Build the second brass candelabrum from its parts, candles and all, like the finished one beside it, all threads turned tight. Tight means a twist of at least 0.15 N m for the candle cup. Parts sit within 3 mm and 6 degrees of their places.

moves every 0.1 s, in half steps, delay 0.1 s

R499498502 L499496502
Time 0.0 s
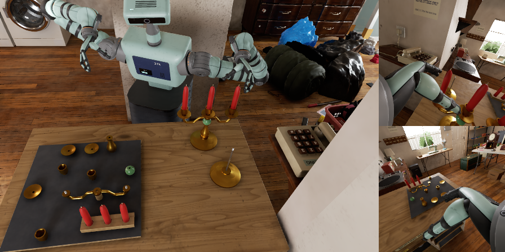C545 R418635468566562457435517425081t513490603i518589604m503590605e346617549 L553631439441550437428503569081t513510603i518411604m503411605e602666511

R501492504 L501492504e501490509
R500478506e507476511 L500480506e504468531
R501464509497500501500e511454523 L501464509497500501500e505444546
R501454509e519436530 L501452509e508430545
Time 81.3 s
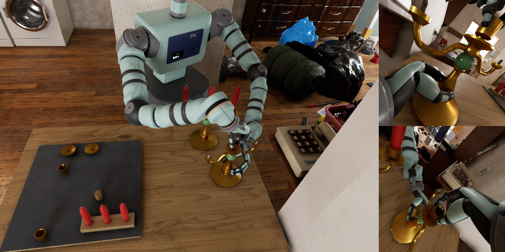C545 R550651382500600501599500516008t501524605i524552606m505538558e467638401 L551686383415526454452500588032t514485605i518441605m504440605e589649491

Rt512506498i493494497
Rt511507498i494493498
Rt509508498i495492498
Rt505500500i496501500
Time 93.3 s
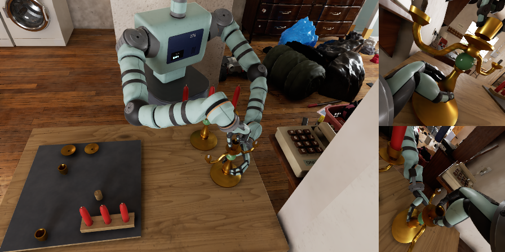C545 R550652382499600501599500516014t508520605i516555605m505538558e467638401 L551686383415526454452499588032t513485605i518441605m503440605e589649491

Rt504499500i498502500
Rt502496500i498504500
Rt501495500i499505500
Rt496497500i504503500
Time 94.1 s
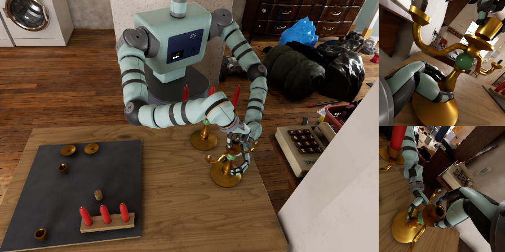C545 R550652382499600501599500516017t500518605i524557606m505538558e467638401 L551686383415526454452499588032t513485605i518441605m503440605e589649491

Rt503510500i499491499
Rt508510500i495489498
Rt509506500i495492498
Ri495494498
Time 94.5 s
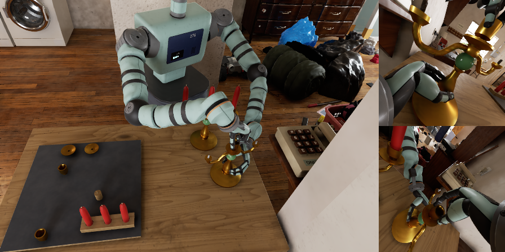C545 R550652382499600501599500516005t498526605i527550605m505538558e467638401 L551686383415526454452499588032t513485605i518441605m503440605e589649491

Rt508504500i494494498
Rt509504500i494495498
Rt510505499i493495497
Rt511505498i493495497
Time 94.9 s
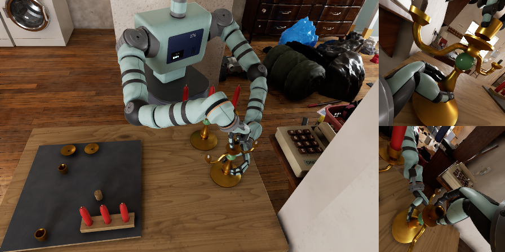C545 R550652383500600501599500516009t502523605i523552606m505538558e467638401 L551686383415526454452499588032t513485605i518441605m503440605e589649491

Rt511506498i492494497
Rt510507498i493493498
Rt509509498
Rt504500500i497501500
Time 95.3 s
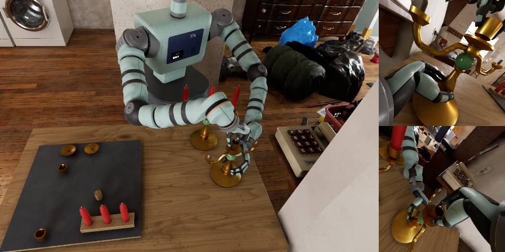C545 R550652382499600501599500516014t510520605i514556605m505538558e467638401 L551686383415526454452499588032t513485605i518441605m503440605e589649491

Rt503497500i499503500
Rt502495500i499505500
Rt498496500i502503500
Rt491499500i508501500 Lt502479495i498513497m502507498
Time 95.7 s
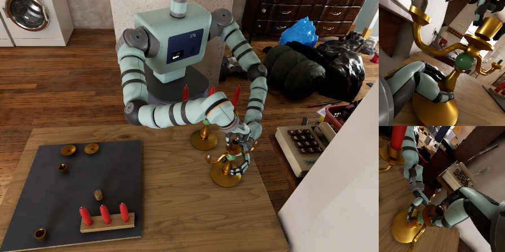C545 R550652383500600501599500516019t514517605i512559605m505538558e467638401 L551686383415526454452499588032t513485605i518441605m503440605e589649491

Rt484504500i514496500
Rt484508499i515493500
Rt490509499i508492499
Rt499510500i501491499
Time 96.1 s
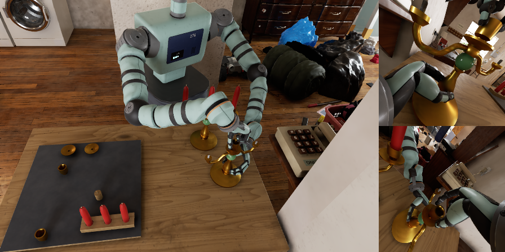C545 R550652382499600501599500516014t498520605i527556606m505538558e467638401 L551686383415526454452500588032t513485605i517441605m505440606e589649491

Rt506510500i496490498
Rt508510500i495490498
Rt508506500i495493498
Rt508505500i494494498
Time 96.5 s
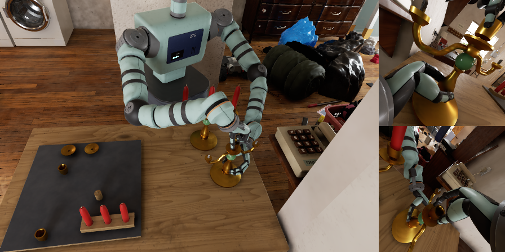C545 R550652382500600501599500516005t498526605i527550605m505538558e467638401 L551686383415526454452500588032t513485605i517441605m505440606e589649491

Rt509504500i493495498
Rt510504499i493495497
Rt511504499i493495497
Rt512505498i493494497
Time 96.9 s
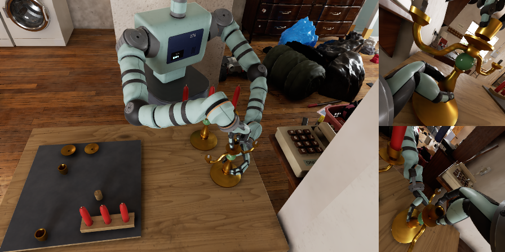C545 R550652383500600501599500516010t502523605i522553605m505538558e467638401 L551686383415526454452500588032t513485605i517441606m505440606e589649491

Rt511507498i493493498
Rt510508498
Rt508509498
Rt504498500i499502500
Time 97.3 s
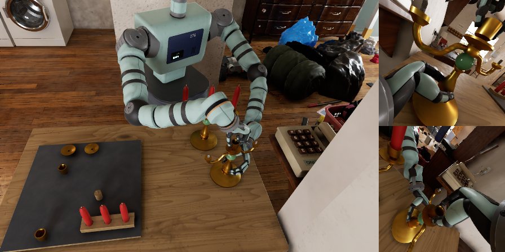C545 R550652382500600501599500516014t511520605i513556605m505538558e467638401 L551686383415526454452500588032t513485605i517441606m505440606e589649491

Rt502495500i499505500
Rt500495500
Rt494498500i505502500
R499498502t487502500i512498500
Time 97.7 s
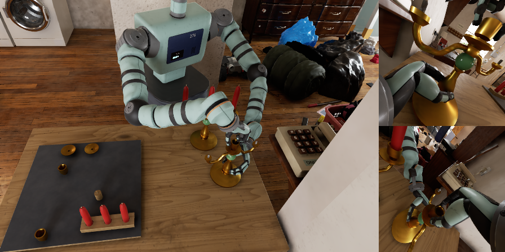C545 R550652383500600501599500516021t513516605i512560605m505538558e467638401 L551686383415526454452500588032t513485605i517441606m505440606e589649491

Rt484507500i516493500
Rt487509499i511492499
Rt495509499i504492499
Rt503510500i497491499
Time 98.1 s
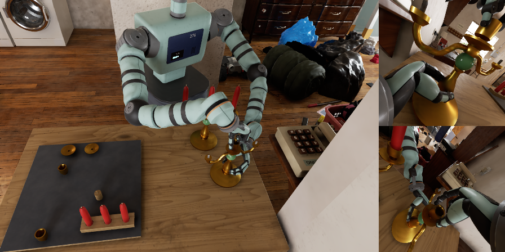C545 R550652382499600501599500516012t497522605i528554605m505538558e467638401 L551686383415526454452500588032t513485605i517441606m505440606e589649491

Rt508510500i495490498
Rt508506500i495492498
Rt508505500i495494498
Rt508504500i494494498
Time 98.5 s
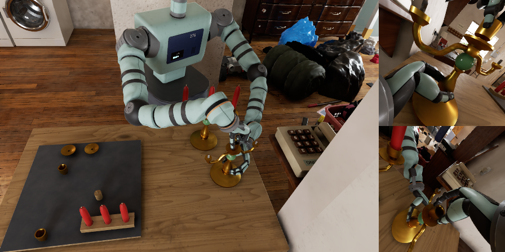C545 R550652382500600501599500516005t499526605i526550605m505538558e467638401 L551686383415526454452500588032t513485605i517441606m505440606e589649491

Rt509504499i493495497
Rt511504499i493495497
Rt512505498i493494497
Rt512506499i493493498
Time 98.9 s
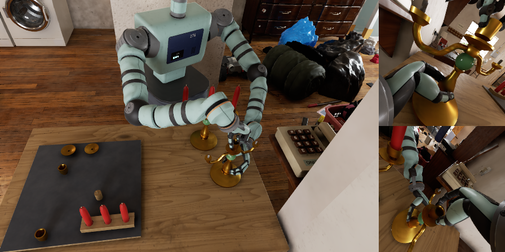C545 R550652382499600501599500516011t503523605i521554605m505538558e467638401 L551686383415526454452500588032t513485605i517441606m505440606e589649491

Rt511507498i494492498
Ri496492498
Rt505499500i498501500
Rt503496500i499504500 Lt503479495i500512497m499507498
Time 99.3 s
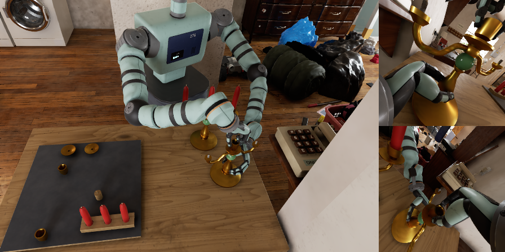C545 R550652382500600501599500516014t511520605i513556605m505538558e467638401 L551686383415526454452500588032t513485605i517441606m505440606e589649491

Rt502495500i499505500
Rt497497500i503503500
Rt490500500i510500500
Rt484505500i515495500
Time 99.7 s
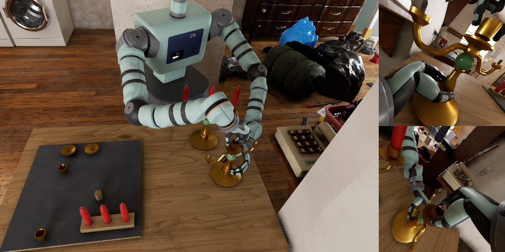C545 R550652382500600501599500516021t512515605i514560606m505538558e467638401 L551686383415526454452500588032t513485605i518441606m503440606e589649491

Rt485508499i514493499
Rt492509499i507492499
Rt501510500i500491499
Rt507510500i495489498
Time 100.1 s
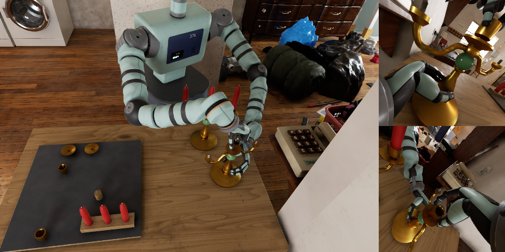C545 R550652382499600501599500516010t496523604i528553605m505538558e467638401 L551686383415526454452500588032t513485605i518441606m503440606e589649491

Rt508507501i494492499
Rt508505500i495494498
Ri495494498
Rt509504499i494495497
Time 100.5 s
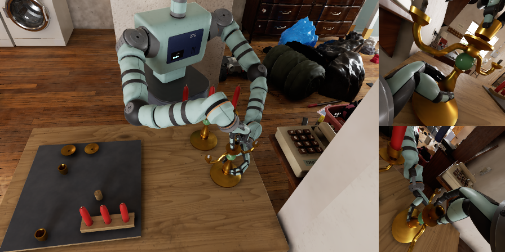C545 R550652382500600501599500516006t499525605i526551605m505538558e467638401 L551686383415526454452500588032t513485605i518441606m503440606e589649491

Rt510504499i493495498
Rt511505499i492495498
Rt511506498i493494497
Rt511507498i494493497
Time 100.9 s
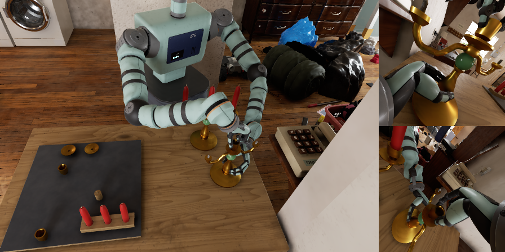C545 R550652382500600501599500516012t505521605i519554606m505538558e467638401 L551686383415526454452500588032t513485605i518441606m503440606e589649491

Rt510509498i496492498
Rt505500500i496501500
Rt504498500i498503500
Rt502496500i498505500
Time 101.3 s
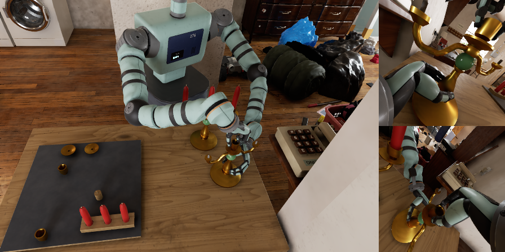C545 R550652382500600501599500516016t512519605i513557606m505538558e467638401 L551686383415526454452500588032t513485605i518441606m503440606e589649491

Rt500497500i501503500
Rt492499500i507501500
Rt485503500i513497500
Rt483507499i515493499
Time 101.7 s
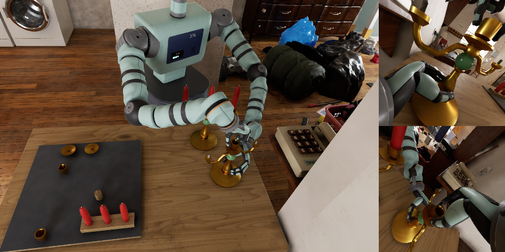C545 R550652382499600501599500516020t509516605i516560606m505538558e467638401 L551686383415526454452500588032t513485605i518441606m503440606e589649491

Rt489508499i510492500 Lt501479495i499512496
Rt498509499i503491499
Rt505510500i496490499
Rt508510500i494490498
